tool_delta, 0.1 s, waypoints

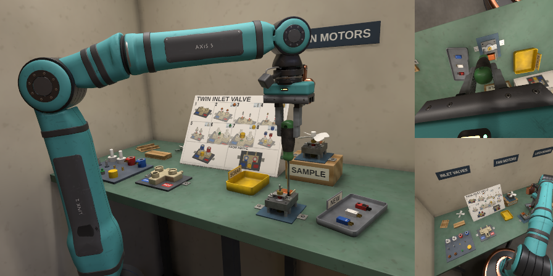R 188 186 756, 0 100 0, -81 0 59, 31. Camera 411, -2 24 97, 100 7 0

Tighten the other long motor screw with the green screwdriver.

R500501502500500568491
